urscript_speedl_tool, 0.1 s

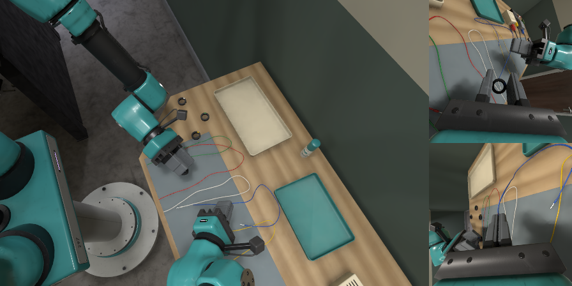R 19 601 69, 32 55 77, 39 67 -63, 1. L -87 602 177, 71 32 -63, -33 -64 -69, 28. Camera 686, -1 93 37, 100 1 0

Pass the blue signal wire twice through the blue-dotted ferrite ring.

speedl(in_tool([0.083, -0.049, -0.017, 0.86, -0.45, 0.31]), a=5) # right
rq_move(255) # right
speedl(in_tool([-0.026, 0.108, 0.099, -0.40, -0.15, -0.54]), a=5) # left
rq_move(252) # left
